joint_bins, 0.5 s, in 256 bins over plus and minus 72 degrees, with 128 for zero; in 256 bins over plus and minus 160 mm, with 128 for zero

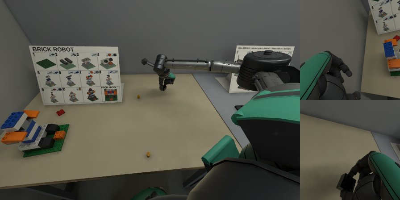R joints 91 69 -100 96 50 -83 104, 514 -451 62, 0 0 -100, 36 -93 0, 14, tips 15 26 124, 15 66 125, 7 44 65, -9 41 58, -21 40 53. L joints 105 83 -74 125 80 -85 45, 435 307 297, -1 -1 -100, -100 -8 1, 21, tips 15 -21 124, 15 -72 125, 7 -43 74, -10 -40 66, -22 -39 60. Torso joints 280. Base. Head -34 40. Camera 108 -48 488, 57 -43 -69, -56 -82 5

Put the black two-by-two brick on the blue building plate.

137 125 128 151 128 132 109 1 128 128 128 128 128 128 128 129 126 127 130 127 128 128 128 128 128 128 128 128 128 128 57 128 128 128 128 128 128 128 128 128 128 128 128 128 128 128 128 128 128 128 128 128
